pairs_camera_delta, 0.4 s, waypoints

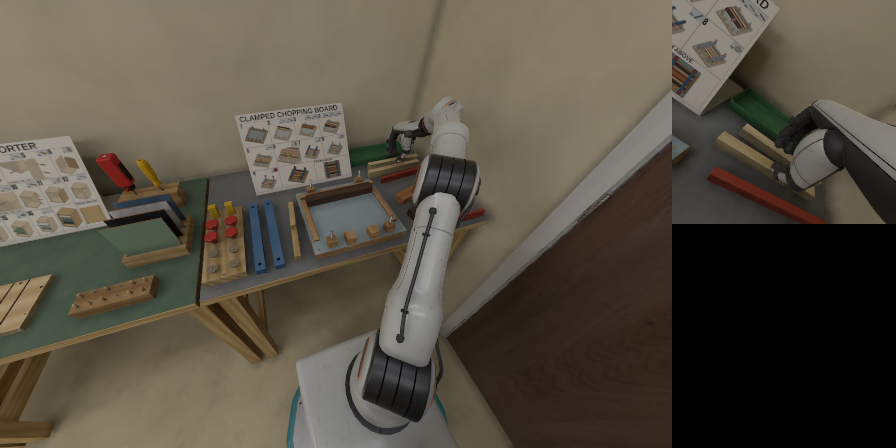R 261 -299 979, -6 55 83, -37 -79 50, 27, tips 21 43 176, 34 91 178, 9 91 178, -14 57 94, -30 55 85. Base. Head -19 47. Camera 596, 0 -68 -73

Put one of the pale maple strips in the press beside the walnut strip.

position x=+5 y=+3 z=+12 rotation rx=+0.7 ry=+0.3 rz=+0.1 grip=+1 thumb thumb_x=+0 thumb_y=-1 thumb_z=+0 index index_x=+0 index_y=+0 index_z=+0 middle middle_x=+0 middle_y=+1 middle_z=+0 ring ring_x=+0 ring_y=+0 ring_z=+0 little little_x=+0 little_y=+0 little_z=+0 | base forward=+0 left=+0 turn_left=-0.1
